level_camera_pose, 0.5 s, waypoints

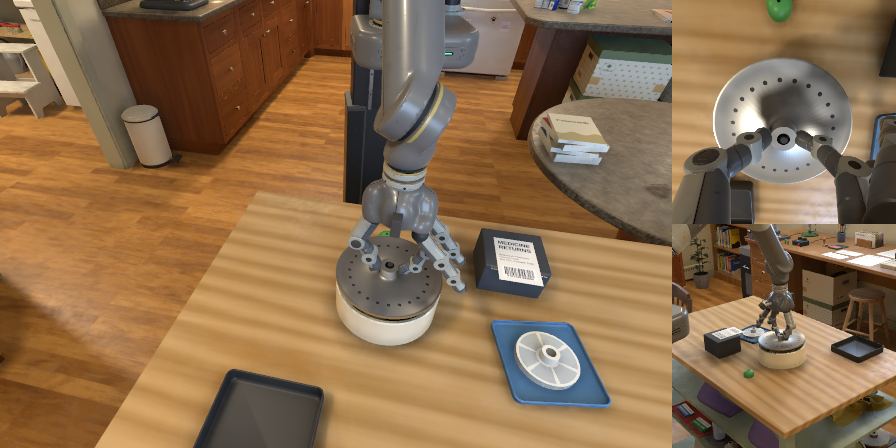R 97 473 434, 0 100 0, 98 0 -21, 27, tips 0 -27 175, 30 117 164, 0 23 177, -30 116 165. Base. Camera 594, 0 66 75, 100 0 0
R524618358500600500598500479027t500500500i500500500m500500500r500500500 B500500500

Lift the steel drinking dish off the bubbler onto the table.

R520599365500600500598500480012t500520493i500487509m500469487r500490506
